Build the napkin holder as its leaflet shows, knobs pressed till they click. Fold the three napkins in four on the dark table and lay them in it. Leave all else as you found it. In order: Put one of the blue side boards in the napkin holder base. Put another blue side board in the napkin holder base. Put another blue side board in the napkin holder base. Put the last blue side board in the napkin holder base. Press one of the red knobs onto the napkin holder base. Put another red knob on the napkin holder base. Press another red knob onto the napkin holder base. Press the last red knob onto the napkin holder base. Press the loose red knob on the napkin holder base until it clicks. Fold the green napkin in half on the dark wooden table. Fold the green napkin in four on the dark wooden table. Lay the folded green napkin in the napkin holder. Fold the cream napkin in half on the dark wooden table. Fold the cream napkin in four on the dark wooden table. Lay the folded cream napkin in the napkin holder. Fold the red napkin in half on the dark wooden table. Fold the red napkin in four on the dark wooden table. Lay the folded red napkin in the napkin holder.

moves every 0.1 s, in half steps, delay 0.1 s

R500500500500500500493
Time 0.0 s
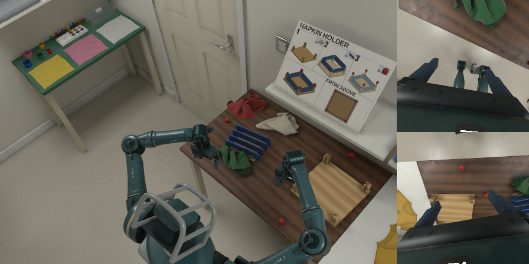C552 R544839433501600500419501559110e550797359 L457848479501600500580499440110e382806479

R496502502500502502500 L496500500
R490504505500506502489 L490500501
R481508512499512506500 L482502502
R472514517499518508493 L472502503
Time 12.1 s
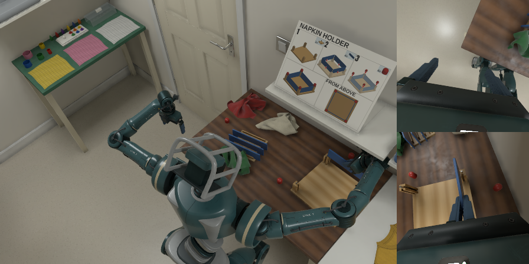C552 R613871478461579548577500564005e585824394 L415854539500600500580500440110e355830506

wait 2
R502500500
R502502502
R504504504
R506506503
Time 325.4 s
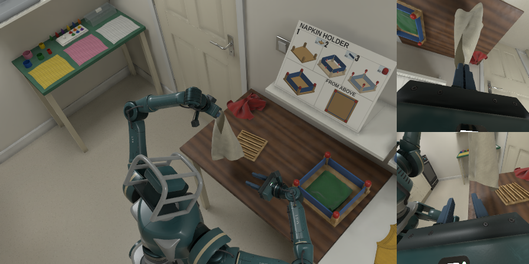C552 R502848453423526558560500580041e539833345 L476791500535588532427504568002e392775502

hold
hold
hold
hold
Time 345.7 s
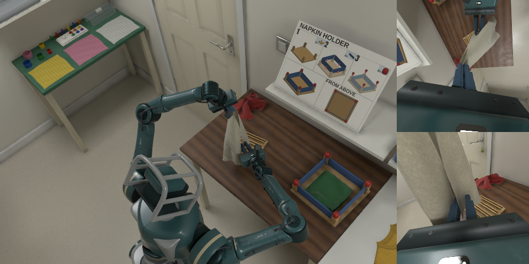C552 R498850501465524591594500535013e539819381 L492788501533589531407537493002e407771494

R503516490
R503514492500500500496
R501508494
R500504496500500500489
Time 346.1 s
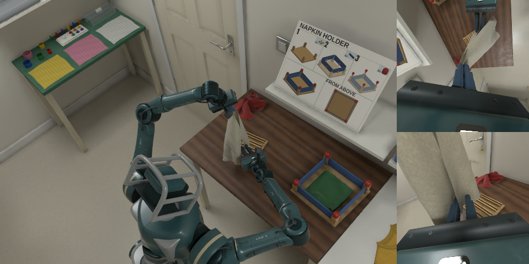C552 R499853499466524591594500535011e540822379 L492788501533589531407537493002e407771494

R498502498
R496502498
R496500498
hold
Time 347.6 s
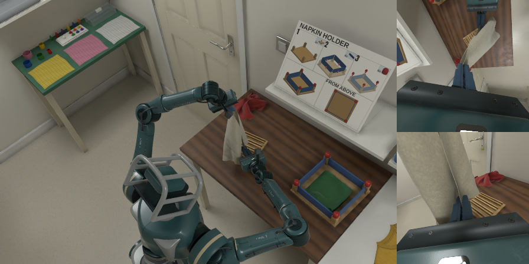C552 R498854499466524591594500535002e540822379 L492788501533589531407537493002e407771494

R503494486494498497500 L496498498502508504500
R504490480494496497500 L496500496505512506500
R505488471492496497500 L494500497505516506500e494496499
R509486467489494495500 L494500497507520507500
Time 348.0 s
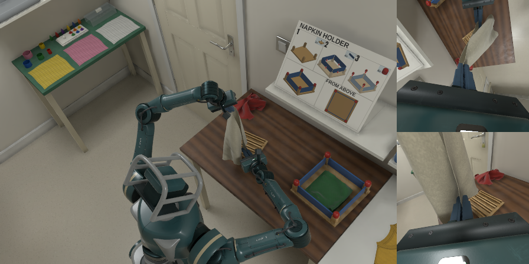C552 R499852495464528589593500537002e540819376 L491788501533589530406534501002e406772494

R508484461487494493500 L492500497507524509500
R510482455485492493500 L492500497509528509500
R511480453483492492500 L492500497509530511500
R511478451483492492500 L491498495509530511500
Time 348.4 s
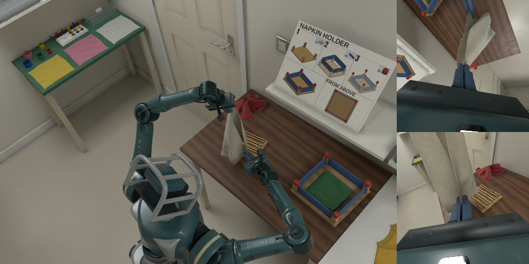C552 R501848486462538584591499542002e540813369 L489788500533590530406528521002e405771495

R511478451483492492500 L489500495509530511500
R511478451483490494500 L489500495509530511500
R511478451485490493500 L489500495509530511500
R513478450485492491500 L489500495511532511500
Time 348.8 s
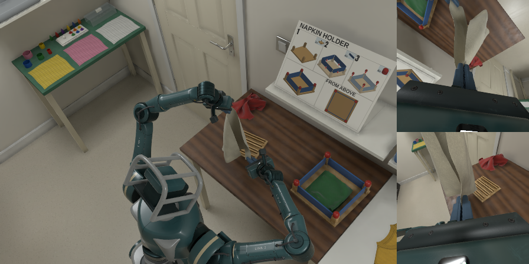C552 R504844475459550576588499547002e538808360 L487787499532590529411518543002e404772496

R511478453483492492500 L489500495511532511500
R508480455483492492500 L487502495509532511500
R508480457485492491500 L487506493509532511500
R508480461485492491500 L485506491509532509500
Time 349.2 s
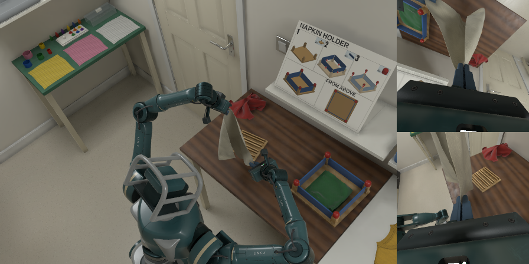C552 R506839465459561568585499552002e536805353 L485788498532591528423507564002e403773497

R507480465485494491500 L483508490509532507500
R505482467485494489500 L481510490507532509500
R503484470485494489500 L481512490507532509500
R501484472485496489500 L481512488507534507500
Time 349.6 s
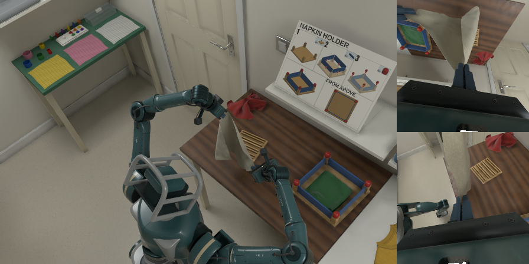C552 R508835457461571559583499556002e535802350 L481790496532591526441498581002e399774500

R501484474485496489500 L479514488507534507500
R501482474485496489500 L479514486507534507500
R501482474485496491500e486474501 L479514486509534507500e479506510
R501484472485494489500 L479514486509534507500
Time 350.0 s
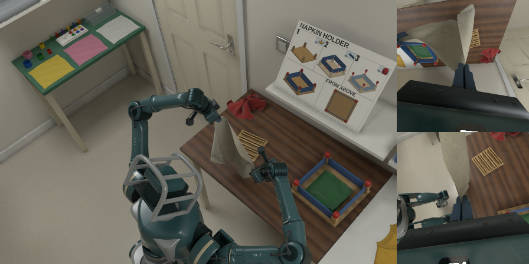C552 R508831451466580549581499558002e532797349 L476793493534591523463490593002e396777503

R499484474485494489500 L477514486507534507500
R499484474485496489500 L479516486505534508500
R497482474485496489500 L479516486505534506500
R495482474487496489500 L479516486503534506500
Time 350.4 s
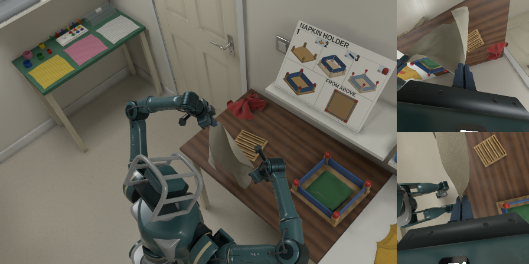C552 R508828446471587539579499561002e530793350 L472796490535592519488484598002e391779506

R494484477487496489500 L477520486501534506500
R494484477487496487500 L476522484500534504500
R490484477487496487500 L476522484498534504500
R487484475487498487500 L476524482494534505500
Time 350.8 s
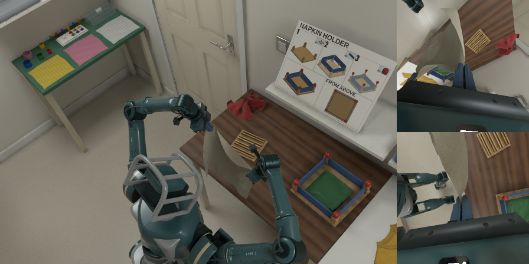C552 R507825441477592530578499563002e527788350 L467800487536592513511482598002e387784510

R485484475487498487500 L476526482494534505500
R484484478486496485500 L476526482494534503500
R484484478486496485500e477470506 L474524482492534503500e477524514
R484484478487498487500 L474526482492536503500
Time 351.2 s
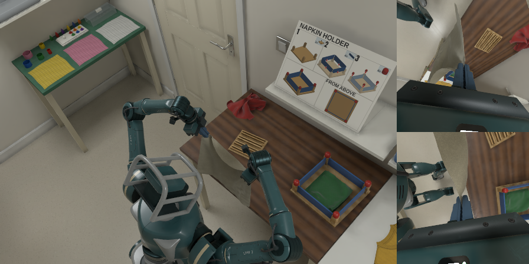C552 R504821436486597521576497564002e524784351 L462805484535594501536486592002e384789514

R484484478487498487500 L474526482492534503500
R486484477487496487500 L476526484492532503500
R488486481489496487500 L479522486494530503500
R490488483491498489500 L481518488496526502500
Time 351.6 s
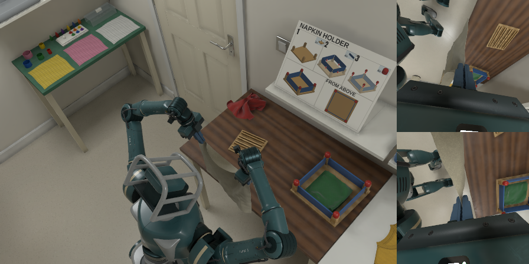C552 R501818431496599511575496566002e519778352 L457810480532594487558491581002e380795517

R491490487491498493500 L483514490496522502500
R491492489493498495500 L487512491496518502500
R495494492495500494500 L491510495496512502500
R497496494498500496500 L494506497498508502500
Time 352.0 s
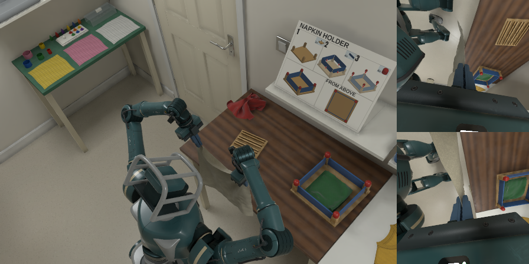C552 R499816428503600505574495568002e517775353 L453814478528594479572495570002e379799519

R498498498
L500502498
hold
L500500500
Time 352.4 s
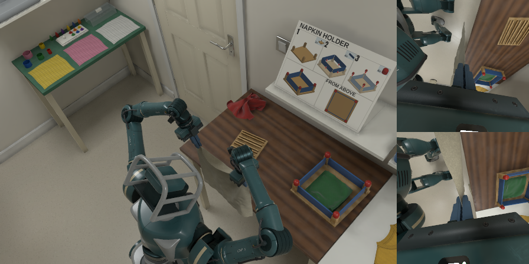C552 R498815427504600504574495567002e516775353 L452815477526594478573496568002e379800519

hold
hold
hold
hold
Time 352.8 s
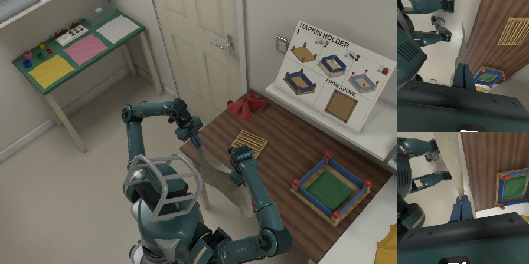C552 R498815427504600504574495567002e516775353 L452815477526594478573496568002e379800519

hold
hold
hold
hold
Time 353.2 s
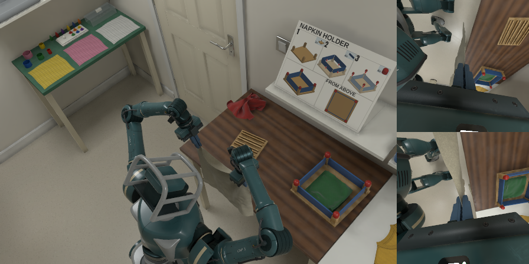C552 R498815427504600504574495567002e516775353 L452815477526594478573496568002e379800519

hold
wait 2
R500504498 L498504498
R500510496 L498510498
R497516494 L496518496
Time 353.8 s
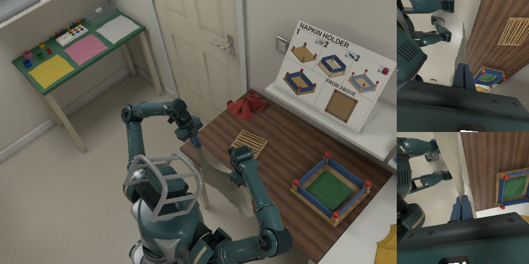C552 R498816427504600504574495567002e516775353 L452815477526594478573495568002e379800519

R497522492 L494524497500502500500
R497532488 L491532495
R497538488e505506487 L491538493
R497542488498500500500 L491542493
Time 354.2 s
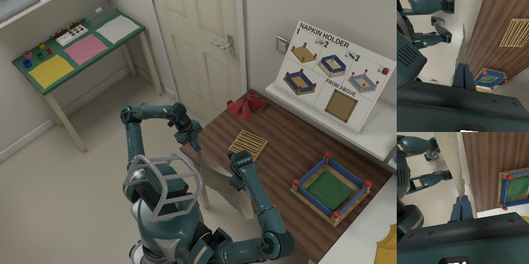C552 R498822425504600504574495567002e518777351 L451821476526594478574495567002e377802520

R497544490 L493544495
R499544492 L496546496
R500544496498498502500 L496546498e486516501
R500546498 L496546498e486514501
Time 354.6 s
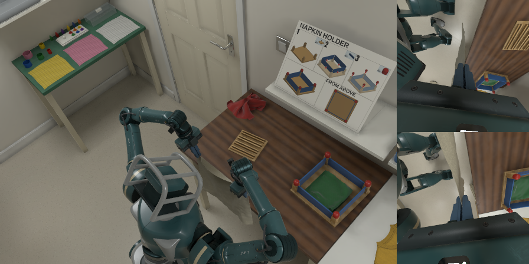C552 R497831423503600503574495568002e520779350 L449831475526594478574495567002e374806521

R500546498498500502500 L498546500498502502500
R498546500 L500546500
R500546500498500502500 L500546500498500502500
R500546500e507506507 L500546500
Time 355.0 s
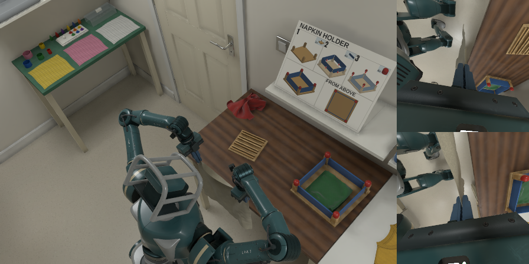C552 R497841423502600502573498568002e522781351 L449841475525594477574497567002e372810522

R500546500498500502500 L500546500498500502500
R500542500 L500542500
R500538500 L500538500498500502500
R500530500 L498530498
